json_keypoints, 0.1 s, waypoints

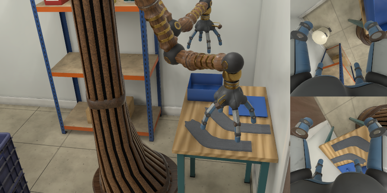R 409 -538 226, 0 0 -100, 0 100 0, 195, tips 0 -110 179, 109 0 179, 0 109 179, -109 0 179. L 560 400 209, 0 0 -100, 0 -100 0, 195, tips 0 110 179, 110 0 179, 0 -110 179, -110 0 179. Base. Camera -20 -1658 1054, 6 86 -50, 99 -11 -7
{"right": {"points": [409.0, -538.2, 346.2, 408.9, -646.0, 226.2, 408.9, -430.6, 226.1], "thumb": [0.0, -109.6, 178.9], "index": [109.4, 0.0, 179.0], "middle": [0.0, 109.4, 179.0], "ring": [-109.4, 0.0, 179.0]}, "left": {"points": [560.0, 400.4, 328.6, 559.9, 292.7, 208.5, 559.9, 508.1, 208.7], "thumb": [0.0, 109.8, 178.8], "index": [109.9, 0.0, 178.8], "middle": [0.0, -109.9, 178.8], "ring": [-109.8, 0.0, 178.8]}, "base": [0.0, 0.0, 0.000]}

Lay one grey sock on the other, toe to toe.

{"right": {"points": [410.4, -538.6, 345.4, 410.3, -646.3, 225.4, 410.2, -430.9, 225.4]}, "left": {"points": [561.3, 399.6, 328.3, 561.2, 292.0, 208.2, 561.2, 507.4, 208.4]}, "base": [-14.4, -21.3, 0.032]}
